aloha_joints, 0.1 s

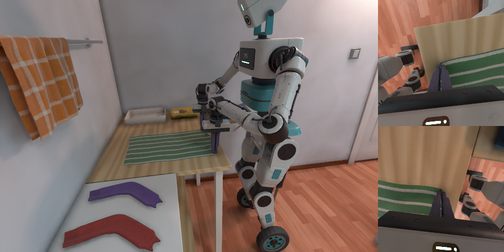R joints 30 34 -55 116 45 -98 -30, 359 -131 794, 4 7 -100, -100 -2 -4, 4. L joints 36 41 -63 120 49 -93 -23, 345 148 794, 4 -6 -100, 100 1 4, 5. Torso joints 398. Base. Camera 536 1018 1322, -7 -92 -40, -99 10 -6
[0.623, 0.715, -1.103, 2.089, 0.857, -1.622, -0.404, 0.04, 0.526, 0.592, -0.955, 2.028, 0.780, -1.717, -0.527, 0.03, 0.398, 0.000, 0.000, 0.000]

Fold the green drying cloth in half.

[0.626, 0.714, -1.098, 2.074, 0.862, -1.613, -0.412, 0.05, 0.529, 0.587, -0.953, 2.013, 0.779, -1.712, -0.527, 0.00, 0.398, 0.000, 0.000, 0.000]
